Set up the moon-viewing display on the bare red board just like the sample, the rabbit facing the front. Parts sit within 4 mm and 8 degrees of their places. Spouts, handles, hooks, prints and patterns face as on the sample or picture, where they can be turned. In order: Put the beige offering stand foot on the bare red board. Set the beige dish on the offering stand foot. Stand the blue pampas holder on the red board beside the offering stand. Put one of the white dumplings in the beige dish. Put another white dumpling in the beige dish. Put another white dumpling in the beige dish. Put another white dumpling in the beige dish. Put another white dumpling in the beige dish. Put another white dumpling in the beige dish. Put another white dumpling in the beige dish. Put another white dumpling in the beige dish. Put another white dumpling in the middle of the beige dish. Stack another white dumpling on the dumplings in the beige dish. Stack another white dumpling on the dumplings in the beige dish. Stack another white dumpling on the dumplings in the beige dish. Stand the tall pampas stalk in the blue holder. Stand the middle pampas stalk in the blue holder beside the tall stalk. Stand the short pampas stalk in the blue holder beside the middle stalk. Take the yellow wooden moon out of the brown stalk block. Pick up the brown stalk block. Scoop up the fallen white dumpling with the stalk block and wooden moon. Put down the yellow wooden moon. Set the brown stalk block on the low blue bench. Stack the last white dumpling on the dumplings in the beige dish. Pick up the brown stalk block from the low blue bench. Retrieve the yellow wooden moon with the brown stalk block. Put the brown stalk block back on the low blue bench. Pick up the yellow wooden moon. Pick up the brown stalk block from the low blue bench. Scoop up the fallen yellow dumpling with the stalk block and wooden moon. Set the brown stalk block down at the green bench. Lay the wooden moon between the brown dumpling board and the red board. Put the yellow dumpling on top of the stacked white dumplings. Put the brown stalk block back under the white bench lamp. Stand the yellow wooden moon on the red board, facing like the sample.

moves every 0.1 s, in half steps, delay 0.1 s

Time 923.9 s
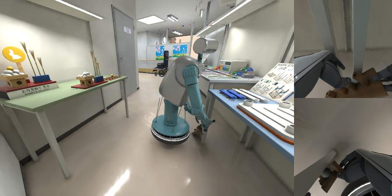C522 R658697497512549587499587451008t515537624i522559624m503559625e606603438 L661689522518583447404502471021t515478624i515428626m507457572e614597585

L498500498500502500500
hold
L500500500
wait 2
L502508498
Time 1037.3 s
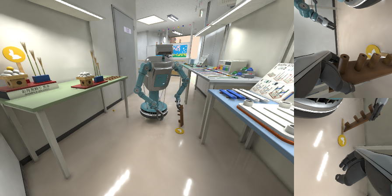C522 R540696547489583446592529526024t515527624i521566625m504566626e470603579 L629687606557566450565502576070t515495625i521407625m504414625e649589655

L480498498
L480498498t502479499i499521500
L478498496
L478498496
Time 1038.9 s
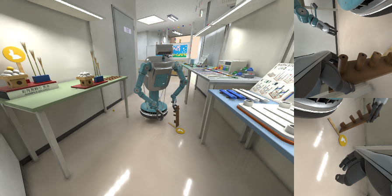C522 R540696547489583446592529526024t515527624i521566625m504566626e470603579 L613687601557566450565502576070t515495625i522407625m504414626e642595653

L484500491
L484498489
L485498485
L485498483
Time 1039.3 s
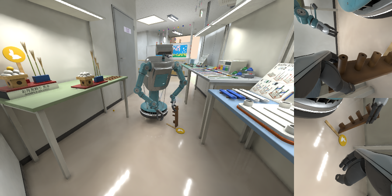C522 R540696547489583446592529526024t515527624i521566625m504566626e470603579 L609687598557566450565502576070t515495625i522407625m504413626e640596652

L489500484
L491500484
L493498482
L493498484
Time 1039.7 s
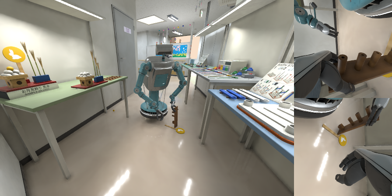C522 R540696547489583446592529526024t515527624i521566625m504566626e470603579 L606687595557566450565502576070t515495625i522407625m504413626e638597650

L496498491
hold
hold
hold
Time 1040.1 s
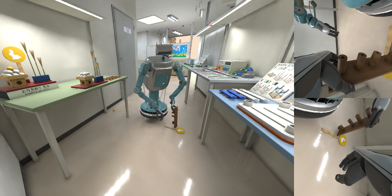C522 R540696547489583446592529526024t515527624i521566625m504566626e470603579 L606687593557566450565502576070t515495625i522407625m504413626e638598649

L497500493
L495500485
L494498478
L496498479500498502500
L500498480
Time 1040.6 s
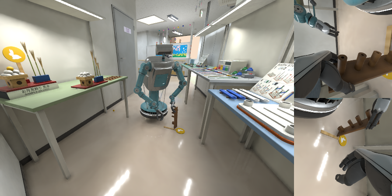C522 R540696547489583446592529526024t515527624i521566625m504566626e470603579 L605687590557566450565502576070t515495625i522407625m504413626e637598648

L508498481
L514498482
L517498485
L519500487
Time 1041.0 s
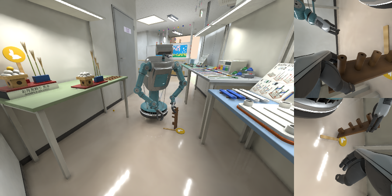C522 R540696547489583446592529526024t515527624i521566625m504566626e470603579 L606687586557566451564503577070t515495625i522407625m504413626e638598646

L519500487498500500500e509496487
L519498486
L517498485
L518498483t502479499i497521500m501502499
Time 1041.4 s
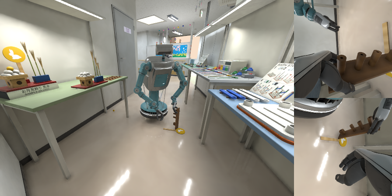C522 R540696547489584446592529526024t515527624i521566625m504566626e470603579 L610687583557566450564503577070t515495625i522407625m504413626e640597644

L516498479
L515498476
L513498476
L513498476
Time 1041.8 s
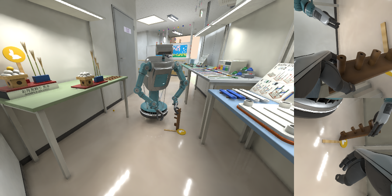C522 R540696547489583446592529526024t515527624i521566625m504566626e470603579 L614687579557566450564503577070t516496625i521407625m504414626e641596642

L513500476
L513500476
L513498476
L513498476
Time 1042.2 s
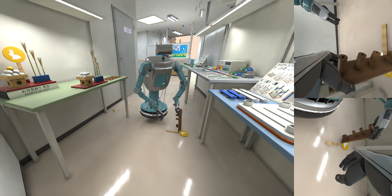C522 R540696547489583446592529526024t515527624i521566625m504566626e470603579 L617687574557566450564503577070t516496625i520407625m504414625e641596640

L513498476
L511498476t500479499i499520500m501501500
L513498476
L513498474
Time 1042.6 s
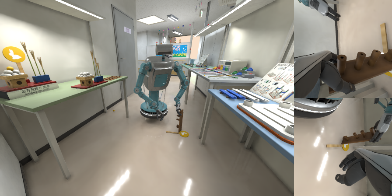C522 R540696547489583446592529526024t515527624i521566625m504566626e470603579 L619687569557566450564503577070t516496625i521407625m504414625e642596637

L513498476
L513498476e502496480
L513500476e502496480
L511498476
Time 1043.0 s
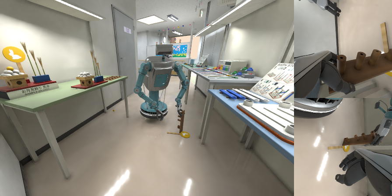C522 R540696547488583446592529526024t515527624i521566625m504566626e470603579 L622687564557566450564503577070t516496625i521407625m504413626e642595634

L513498478
L513498474
L513500474
L513498476
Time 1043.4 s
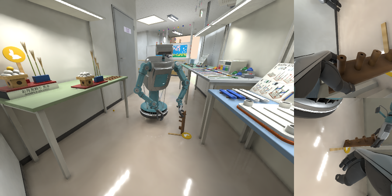C522 R540696547489583446592529526024t515527624i521566625m504566626e470603579 L625687558557566450564503577070t516496625i521407625m504413626e642595631

L513498476
L511498478
L510498482
L506500489t499479499i498521500
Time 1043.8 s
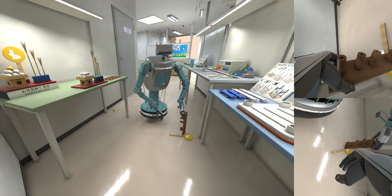C522 R540696547489583446592529526024t515527624i521566625m504566626e470603579 L628687553557566450564503577070t516496625i521407625m504413626e641595628

hold
L498498500
hold
hold
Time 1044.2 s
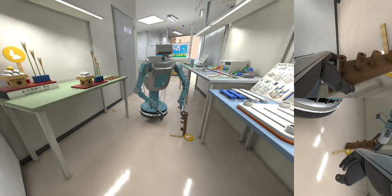C522 R540696547489583446592529526024t515527624i521566625m504566626e470603579 L628687552557566450564503577070t515496625i521407625m504413626e641595627

Lt501478499
hold
hold
L503498496
L506498491
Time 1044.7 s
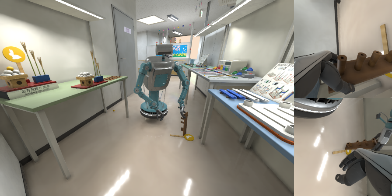C522 R540696547489583446592529526024t515527624i521566625m504566626e470603579 L628687552557566450564503577070t515495625i521407625m504413626e641595627

L507498487
L507500485
L507498483
L507498483
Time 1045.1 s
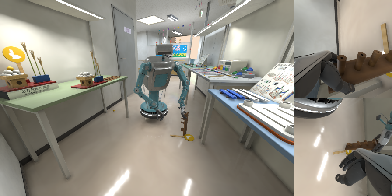C522 R540696547489583446592529526024t515527624i521566625m504566626e470603579 L630687549557566450564503577070t515495625i521407625m504413626e640595626

L507498485
L507500485
L509498485
L509498485
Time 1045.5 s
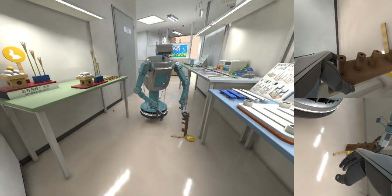C522 R540696547489583446592529526024t515527624i521566625m504566626e470603579 L631687546557566450564503577070t515495625i521407625m504413626e640594624

L506498489
L503498495t502478499
L499494504
L498492512
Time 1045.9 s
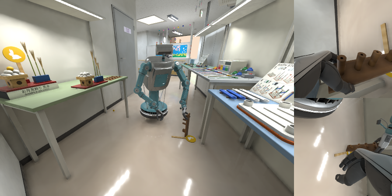C522 R540696547489583446592529526024t515527624i521566625m504566626e470603579 L633687544557566450564503577070t515495625i521407625m504413626e639594622

L497494516
L496494518
L495494515e511494506
L495494513
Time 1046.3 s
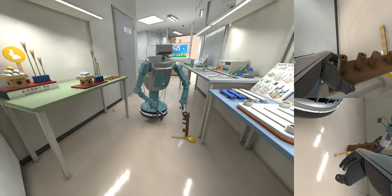C522 R540696547489583446592529526024t515527624i521566625m504566626e470603579 L632686547557566450564503577070t516496625i521407625m504413626e641594625

L498496508
L499498504
hold
hold
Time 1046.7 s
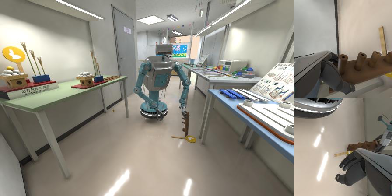C522 R540696547489583446592529526024t515527624i521566625m504566626e470603579 L632685549557566450564503577070t516496625i521407625m504414626e643593625

R498500500t500498501i500502500m500502500 L494492501
R496502499498500502500t500494501i500506500m500506500 L487488502500502500500
R490504500495498505500t500494500 L477486502500506500500
R486508499495496507500 L471488502500508500500
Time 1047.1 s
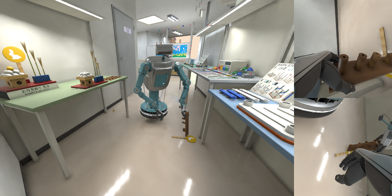C522 R540696547488583446592530526028t515525625i521568625m504568626e470603579 L630684549556566450564503577070t516496625i521407625m504414626e643593626

R482510498493496507500 L461490502500512500500
R480510498491496506500 L454494503500512500500
R478510500490496508500 L452496505500512500500
R478510500492496509500 L452498505500512500500
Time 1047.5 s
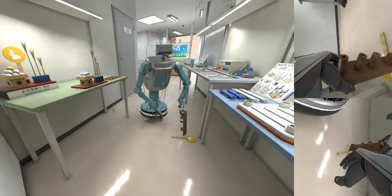C522 R536698547486579441590536526036t515521624i521572625m504572626e470603582 L623682549553566446570503572070t516496625i521407625m504414626e643593626

R480510498492496509500 L453500503500512500500
R480510500490496508500 L453500503500514500500
R480510500490496508500 L453498503500514500500e492502488
R480510498490496508500 L452498505500512498500
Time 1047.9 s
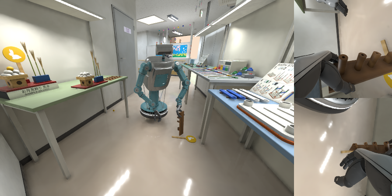C522 R532700546483574435586543527036t515521624i521572625m504572626e470603584 L612682549548566442576503565070t516496625i521407625m504414626e641594626

R478512498490496508500 L453498503500512498500
R480510500490496508500 L452500505502512500500
R480510498492498509500 L453498503502512500500
R480510498492496509500 L453498503500512500500
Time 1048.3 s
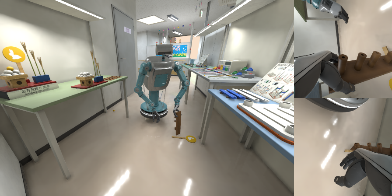C522 R527702546481569430583550526036t515521624i521572625m504572626e471603588 L602682550543566438582502558070t516496625i521407625m504414626e639595624

R478510498490496510500 L453498503500512500500
R478510500490496508500 L454500505500512500500
R480512500490496508500 L454500505500514500500
R478512498490496508500 L453498503500514500500e487504485
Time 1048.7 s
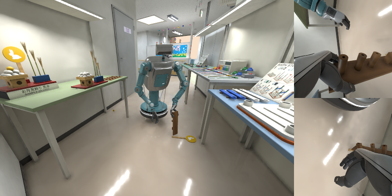C522 R523704545478562425579557524036t515521624i521572625m504572626e472604591 L592682550537566435586501550070t516496625i521407625m504414626e636596623

R480510498492496509500 L454498503500512500500e485502483
R478510498492496509500 L453498503500512500500e484504487
R478510498490496508500 L454500503500512500500
R480512500490496508500 L454498503500512500500
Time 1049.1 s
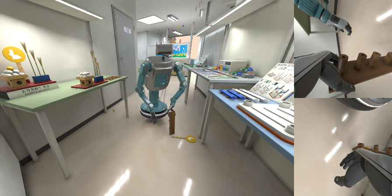C522 R518706544477556420574563523036t515521624i521572625m504572626e474604593 L582682551531566431591501542070t516496625i521407625m504414626e632597620

R482510500492498509500 L458498504500512500500
R484508499493498507500 L463498503502510500500
R490504500495498505500 L473498501502506500500
R494502501 L484498501500504500500
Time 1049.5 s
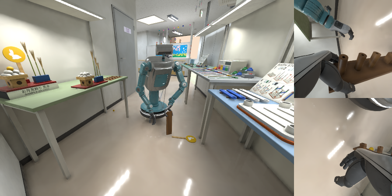C522 R514708544476549416570568520036t515521624i521572625m504572626e476605594 L573682551525566429594501534070t516496625i521407625m504414626e629598618

R496502499
Lt500478499i500521500m500501500
hold
hold
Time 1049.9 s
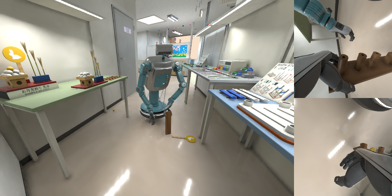C522 R513708544476548416569569520036t515521624i521572625m504572626e477605594 L571682551524566429595501532070t516496625i521407625m504414626e628598618

B501498503
B502492511
B505483523
B508474536
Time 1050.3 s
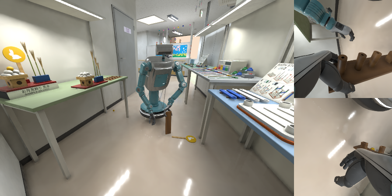C522 R514708542477548416569569521036t515521624i521572625m504572626e477605592 L571682551525566429594501534070t515496625i522407625m504413626e627598618

B511467547
B514460556
B516455564
B517451570
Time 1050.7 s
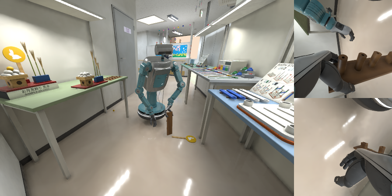C522 R519708531489548413565569530036t515521624i521572625m504572626e476605575 L575682547534566433589501546070t515496625i522407625m504413626e622598621

B518448574
B519447576
B519448576
B519449573
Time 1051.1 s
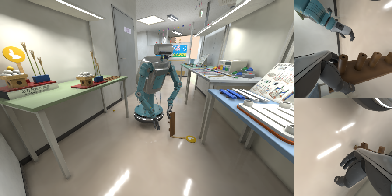C522 R531708514508548413557569544036t515521624i521572625m504572626e479605547 L582682542548566442576501565070t515496625i522407625m504413626e611598625

B517452568
B515457562
B513463554
B511469544
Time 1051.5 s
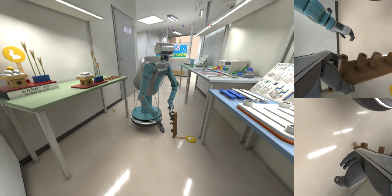C522 R546708500526549417546569555036t515521624i521572625m504572626e488605522 L590682539559566454561501579070t515495625i522407625m504413626e601598626

B508477533
Lt502478499i497521500m500502500 B504485521
B501494509
B500496506
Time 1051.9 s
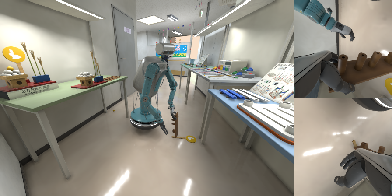C522 R555708495535549420540569560036t515521624i521572625m504572626e495605511 L594682538564566461552501586070t515496625i522407625m504414626e596598626

B499491512
B498483523
B497476533
B496469543
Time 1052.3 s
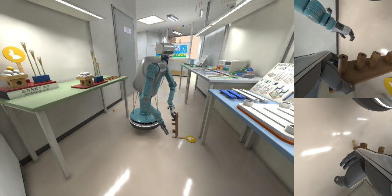C522 R557708494538549421538569561036t515521624i521572625m504572626e496605507 L594682538565566463548501588070t516496625i521407625m504414626e592598626

B496463551
B496458559
B496453565
Lt500479499i499520500m501501500 B495449570
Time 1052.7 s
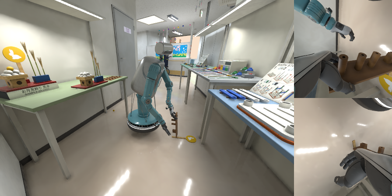C522 R563708490550548428528569566036t515521624i521572625m504572626e501605494 L594682540570566473535501594070t516496625i520407625m504414626e578598626

B495446574
B495445577
B496444579
B496443579
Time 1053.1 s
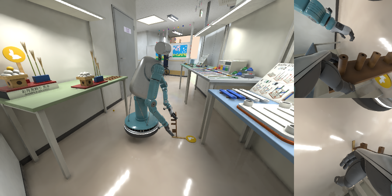C522 R574708487565548441513569571036t515521624i521572625m504572626e512605476 L592682542574566490513501599070t516496625i521407625m504414626e558598622

B496444578
B495446576
B495449572
B496452566
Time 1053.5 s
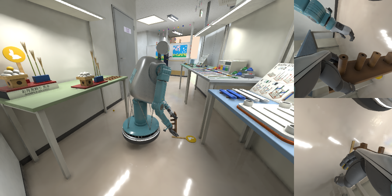C522 R586708486577548458495569572036t515521624i521572625m504572626e529605461 L591682544575566508489501599070t516496625i521407625m504414626e538598614

B496456560
B496462554
B497468546
B497474537
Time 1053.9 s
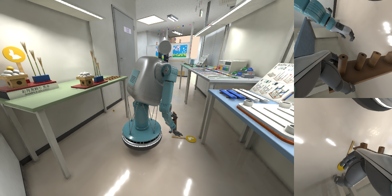C522 R595708487583549474482569570036t515521624i521572625m504572626e544605452 L589682544572566522470501595070t516496625i521407625m504414626e524598604

B497481527
B498488517
B499495507
Lt499479499i499520500m500501500 B499496505
